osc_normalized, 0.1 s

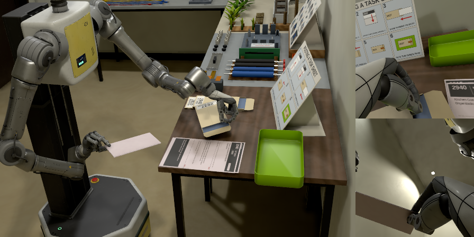R 276 -206 46, 93 -36 2, -1 3 100, 0, tips 17 42 133, 18 54 135, 7 49 68, -11 47 60. L 721 52 54, 16 -30 -94, -89 -46 0, 0, tips 19 -45 123, 20 -57 124, 7 -48 68, -11 -46 60. Base. Camera 1047 -1528 1000, -29 82 -49, 95 29 -7

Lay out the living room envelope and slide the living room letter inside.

[0.000, 0.000, 0.000, 0.000, 0.000, 0.000, 1.00, 0.000, 0.000, 0.000, 0.000, 0.000, 0.000, 0.000, 0.000, 0.000, 0.000, 0.000, 0.000, -0.097, -0.094, -0.004, -0.001, 0.000, -0.153, 1.00, 0.000, 0.000, 0.000, 0.000, 0.000, 0.000, 0.000, 0.000, 0.000, 0.000, 0.000, 0.000, 0.000, 0.000, 0.000]
